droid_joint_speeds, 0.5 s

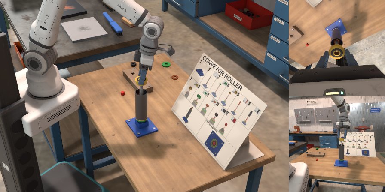R joints 62 17 108 -3 66 -12, 253 -388 1054, -14 15 -98, -75 -66 0, 50. Torso joints 515. Camera -757 -1294 1943, 61 54 -59, 66 -75 0

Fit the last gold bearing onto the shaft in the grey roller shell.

[0.00, 0.07, 0.07, 0.00, -0.13, 0.01, 0.63, 0.000]
